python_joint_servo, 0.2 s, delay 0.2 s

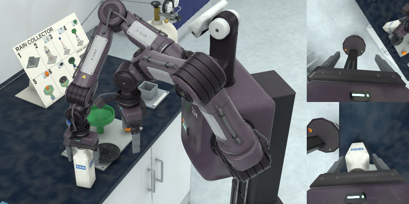R joints -51 134 20 114 -44 9 88, 419 -310 110, 0 0 -100, 85 -53 0, 88. L joints 153 6 -107 115 -48 52 -150, 302 -61 380, 0 0 -100, 0 -100 0, 110. Torso joints 803. Base. Camera 572 1089 1319, -23 -79 -57, -96 29 -1
right.servo_j([-0.896, 2.339, 0.352, 1.987, -0.772, 0.162, 1.528])
right.gripper.move(0.088)
left.servo_j([2.673, 0.096, -1.868, 2.003, -0.833, 0.901, -2.617])
left.gripper.move(0.110)
torso.move(0.803)
base.move(0.000, 0.000, 0.000)

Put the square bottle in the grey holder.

right.gripper.move(0.050)
